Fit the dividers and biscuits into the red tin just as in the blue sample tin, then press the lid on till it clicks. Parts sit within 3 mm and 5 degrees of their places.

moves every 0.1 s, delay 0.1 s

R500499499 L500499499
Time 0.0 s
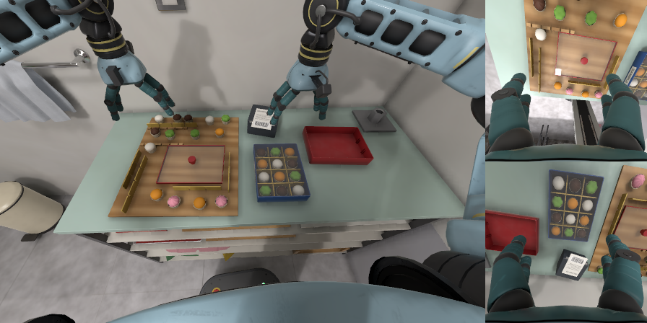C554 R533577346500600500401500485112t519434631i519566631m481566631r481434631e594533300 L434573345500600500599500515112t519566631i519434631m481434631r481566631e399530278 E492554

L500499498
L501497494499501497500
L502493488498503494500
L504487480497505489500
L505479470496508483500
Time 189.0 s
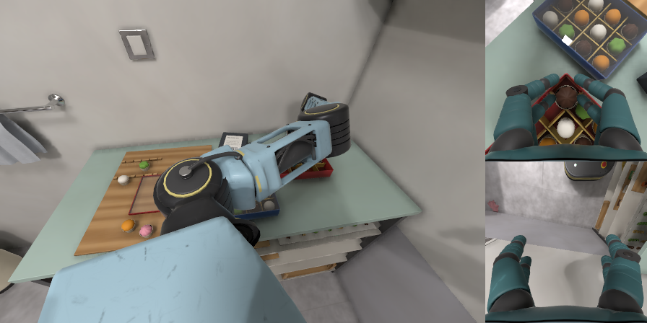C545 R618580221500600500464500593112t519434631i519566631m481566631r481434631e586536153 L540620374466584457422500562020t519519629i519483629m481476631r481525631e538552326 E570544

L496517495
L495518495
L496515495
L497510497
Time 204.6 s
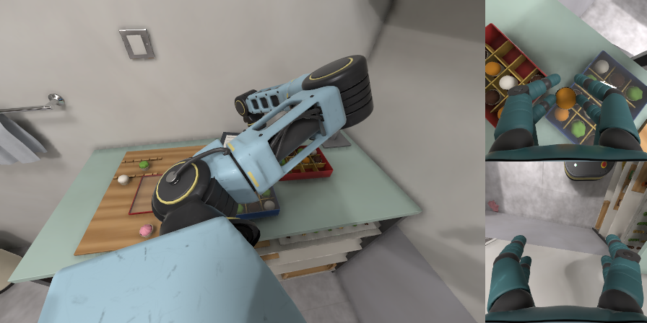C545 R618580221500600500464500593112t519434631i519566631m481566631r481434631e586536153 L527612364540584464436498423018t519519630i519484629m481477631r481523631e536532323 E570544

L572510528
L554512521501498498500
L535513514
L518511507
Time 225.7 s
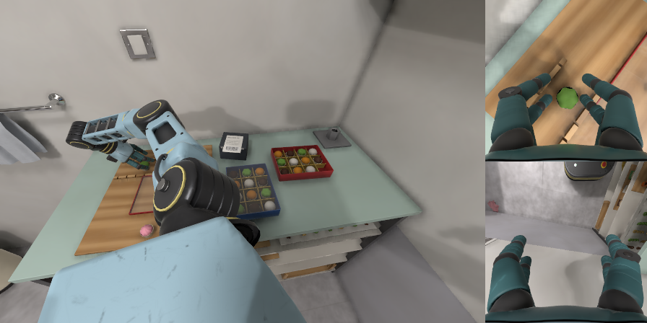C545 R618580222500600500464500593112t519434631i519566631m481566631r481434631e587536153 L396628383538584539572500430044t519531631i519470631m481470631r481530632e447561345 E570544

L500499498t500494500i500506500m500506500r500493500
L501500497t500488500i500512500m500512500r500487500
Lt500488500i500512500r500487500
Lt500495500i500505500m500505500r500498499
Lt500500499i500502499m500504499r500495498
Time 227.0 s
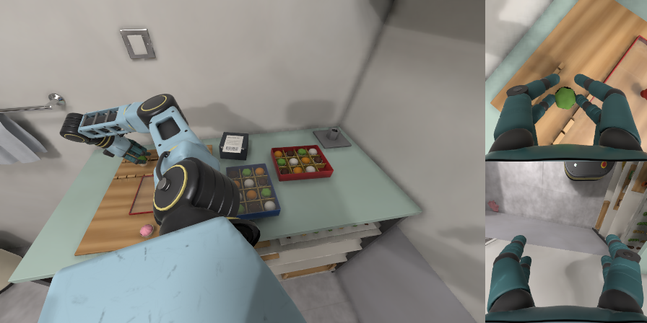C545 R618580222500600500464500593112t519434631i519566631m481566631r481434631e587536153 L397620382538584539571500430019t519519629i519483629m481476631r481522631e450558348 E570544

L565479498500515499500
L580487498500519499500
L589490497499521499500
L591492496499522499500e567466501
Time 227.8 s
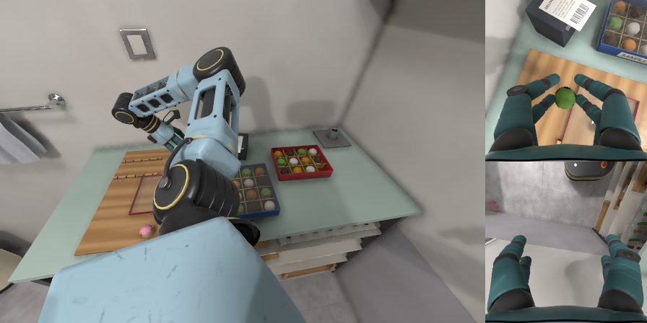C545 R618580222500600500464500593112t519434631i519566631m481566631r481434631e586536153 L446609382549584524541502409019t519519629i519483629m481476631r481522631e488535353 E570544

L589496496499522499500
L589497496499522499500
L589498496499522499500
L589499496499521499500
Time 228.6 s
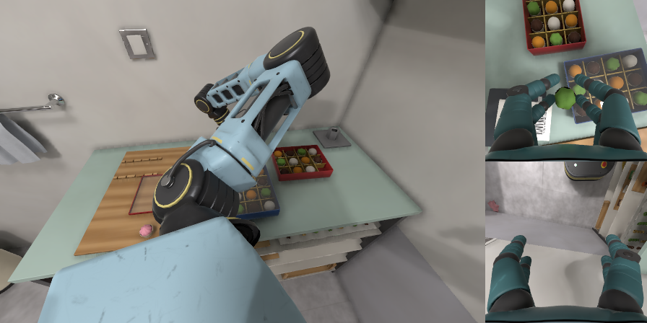C545 R618580222500600500464500593112t519434631i519566631m481566631r481434631e586536153 L505608380554584497494500400019t519519629i519483629m481476631r481522631e522526334 E570544

L590506497500521499500
L590507497500521499500
L590507497500520499500
L592507497500520499500
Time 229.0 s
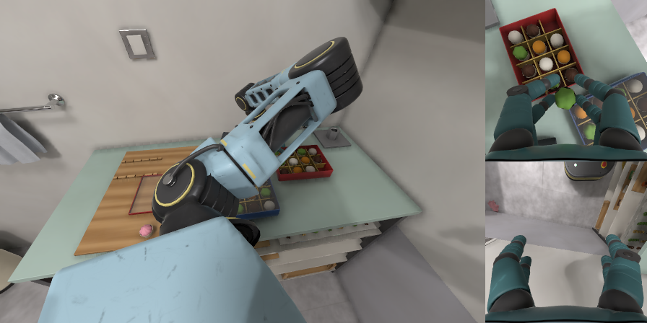C545 R618580221500600500464500593112t519434631i519566631m481566631r481434631e586536153 L534610380551584484470500405019t519519629i519483629m481476631r481522631e532528326 E570544

L592507497501520499500
L587508496501520499500
L577510496501517498500
L556512497501512498500
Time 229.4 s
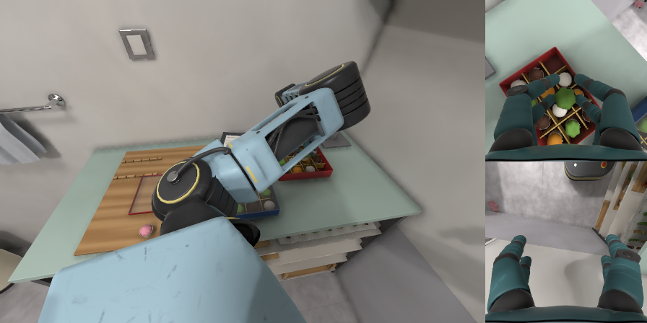C545 R618580221500600500464500593112t519434631i519566631m481566631r481434631e586536153 L564613380545584472448499414019t519519629i519483629m481476631r481522631e536536325 E570544

L535513498501507498500
L517510499
L507506499
hold
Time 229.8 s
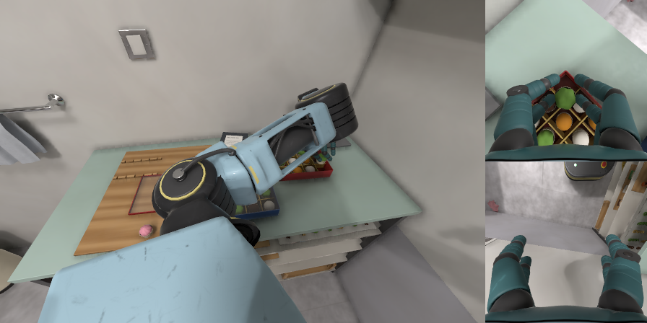C545 R618580221500600500464500593112t519434631i519566631m481566631r481434631e585536152 L578617379542584467439500421019t519519629i519483629m481476631r481522631e536544327 E570544

L500500500500500499500
hold
hold
hold
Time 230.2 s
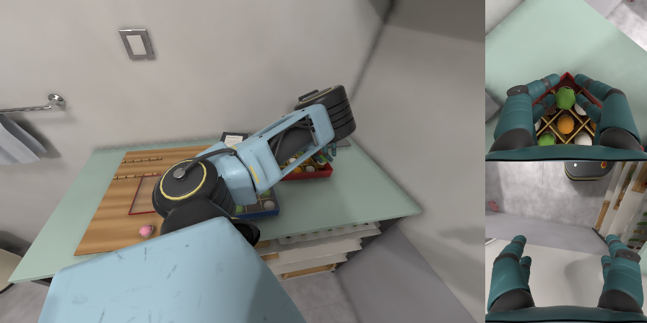C545 R618580221500600500464500593112t519434631i519566631m481566631r481434631e585536153 L579618379543584467439500421019t519519629i519483629m481476631r481522631e536545328 E570544

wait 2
L499501498500501500500
L500504497
L501511496
L503517494500501500500
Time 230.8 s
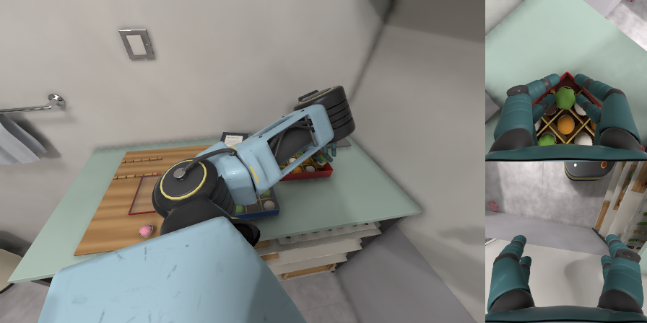C545 R618580221500600500464500593112t519434631i519566631m481566631r481434631e586536153 L579618379543584466438500421019t519519629i519483629m481476631r481522631e536546328 E570544

L504521494
L505522494
L504518495
L503513496
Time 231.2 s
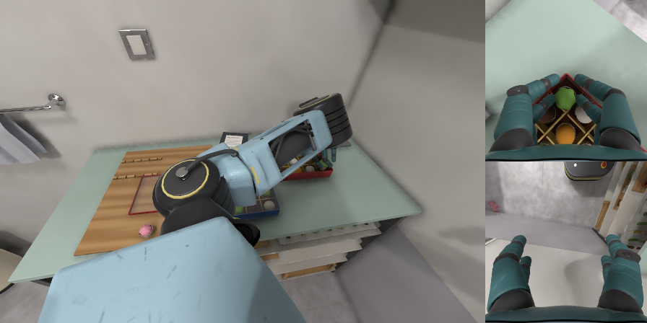C545 R618580221500600500464500593112t519434631i519566631m481566631r481434631e585536153 L581625377543584466438500422019t519519629i519483629m481476631r481522631e536550328 E570544

L502508497
hold
hold
hold
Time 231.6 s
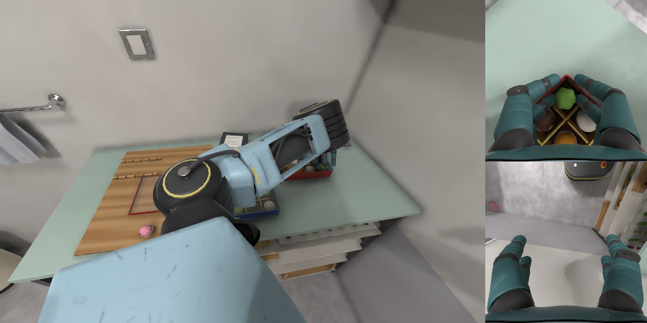C545 R618580221500600500464500593112t519434631i519566631m481566631r481434631e586536153 L582629376543584466438500422019t519519629i519483629m481476631r481522631e537552328 E570544

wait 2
L500501498t500501500i500499500m500506498r500494498
L500502497t500504501i500495501m500502499r500498499
L500503497t500507502i500491502m500498500r500503500
Lt500507502i500490502m500497501r500504501
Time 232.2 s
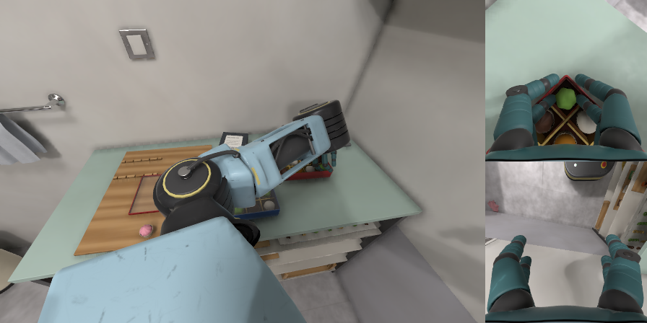C545 R618580221500600500464500593112t519434631i519566631m481566631r481434631e586536153 L582629376543584466438500422024t519521630i519481630m481476630r481524631e537552328 E570544

Li500493501m500496501
L500500499t500502500r500505500
L499498499m500495501r500505501
L498495500m500494501r500506501
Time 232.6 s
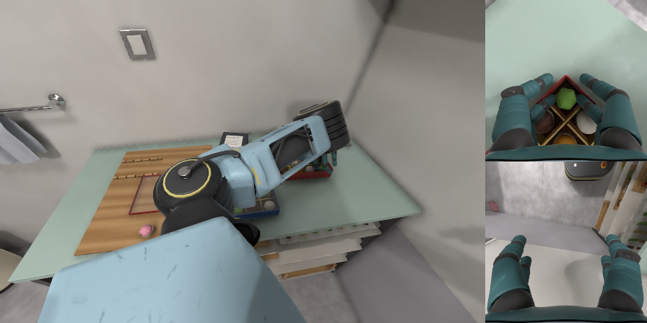C545 R618580221500600500464500593112t519434631i519566631m481566631r481434631e586536153 L582630376543584466438500422037t519527631i519473631m481476630r481524631e537552328 E570544

L496486501r500506501
L493475504500501500500m500494501r500506501
L487461506502504502500m500495501
L479452509505510505500r500502500
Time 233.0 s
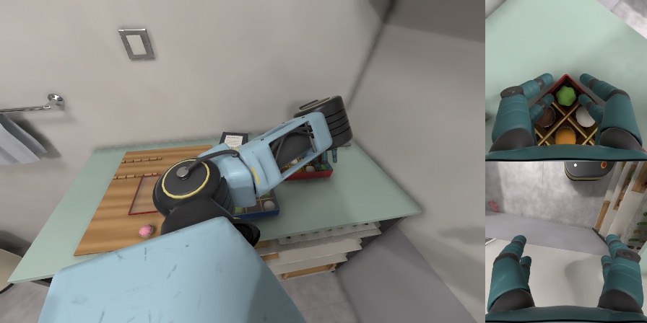C545 R618580221500600500464500593112t519434631i519566631m481566631r481434631e585536152 L581625377542584466437500422038t519527631i519473631m481471631r481529632e537550328 E570544

L468448515512521510500m500501500r500498500
L459449523519531515500m500503499
L455453534525539517500
L457458544528543517500
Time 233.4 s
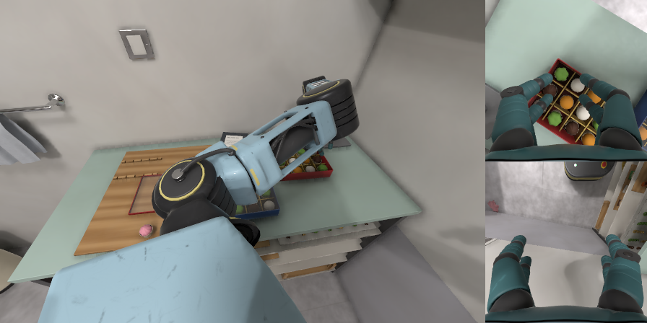C545 R618580221500600500464500593112t519434631i519566631m481566631r481434631e586536153 L570608383525592471420503440038t519527631i519473631m481471631r481528632e536542327 E570544

L464465549527541514500m500501500
L472472547524535511500
L482482535517524506500
L490490520511514503500
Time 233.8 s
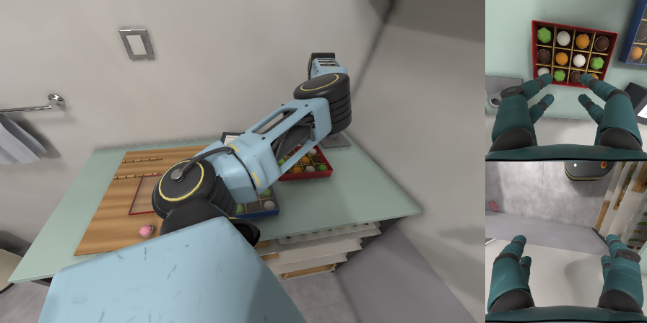C545 R618580221500600500464500593112t519434631i519566631m481566631r481434631e586536153 L558597399502600494402501480038t519527631i519473631m481473631r481528632e534540329 E570544

hold
L498498502
hold
L499499500
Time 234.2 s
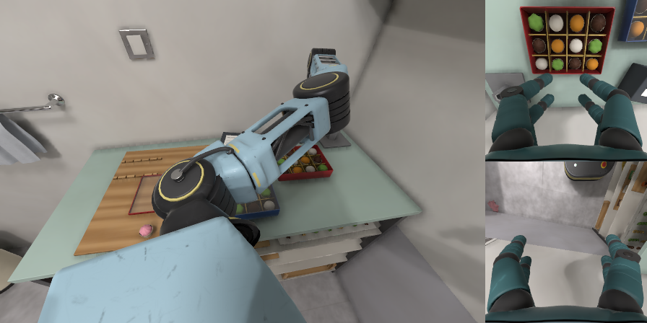C545 R618580221500600500464500593112t519434631i519566631m481566631r481434631e585536153 L557596402500600500401500489038t519527631i519473631m481473631r481528632e534540329 E570544

hold
hold
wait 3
L495499497
L488500494
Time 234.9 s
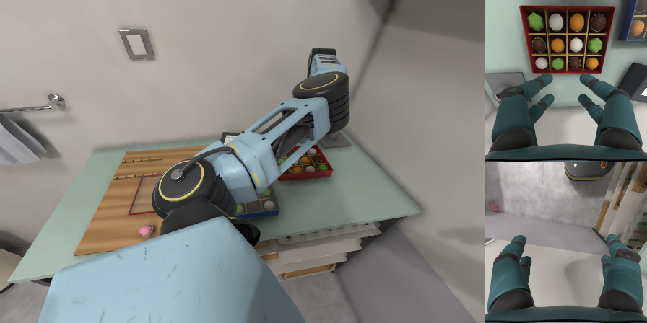C545 R618580221500600500464500593112t519434631i519566631m481566631r481434631e586536153 L557596403500600500401500489038t519527631i519473631m481473631r481528632e534540329 E570544

L472500488
L454500480
L437501473500500501500e512478469
L425502467
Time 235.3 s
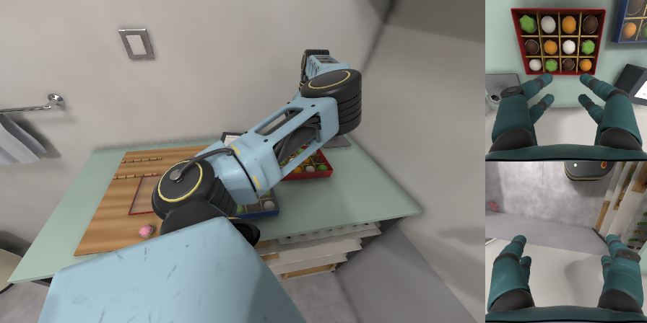C545 R618580221500600500464500593112t519434631i519566631m481566631r481434631e585536152 L549596400501600501401501489038t519527631i519473631m481473631r481528632e537537324 E570544

L419503464
L416504464
L416505464
L416506464
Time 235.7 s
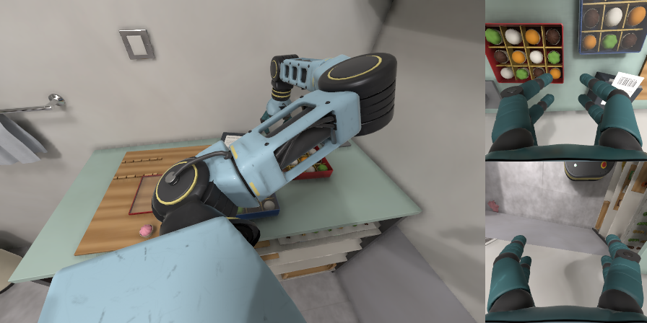C545 R618580221500600500464500593112t519434631i519566631m481566631r481434631e586536153 L525597389501600501401501489038t519527631i519473631m481473631r481528632e539529315 E570544

L416508464e490485504
L416509464e485485512
L417510465e481486519
L418511465e478488525
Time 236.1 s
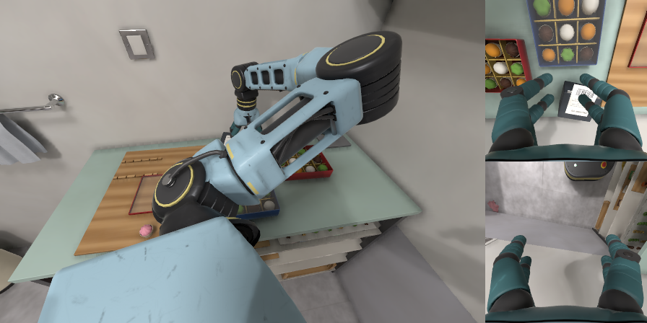C545 R618580221500600500464500593112t519434631i519566631m481566631r481434631e586536153 L497600377501600501401501489038t519527631i519473631m481473631r481528632e536523315 E570544

L418513465e472490531
L417514465e466492536
L417516465e459494540
L418516465e452497542
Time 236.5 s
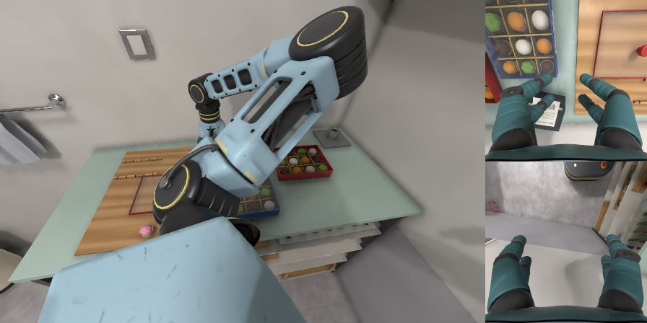C545 R618580222500600500464500593112t519434631i519566631m481566631r481434631e586536153 L470604366501600501401501489038t519527631i519473631m481473631r481528632e526519325 E570544

L419517465e445500542
L420518466
L426519468
L435519472
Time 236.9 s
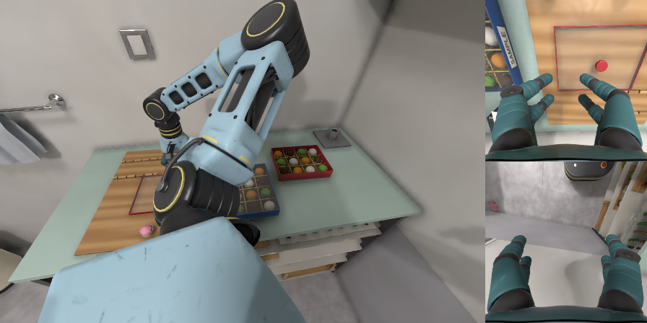C545 R618580222500600500464500593112t519434631i519566631m481566631r481434631e586536153 L444609355501600501401501489038t519527631i519473631m481473631r481528632e508518339 E570544

L453519479
L471517486
L486512493
L494507497
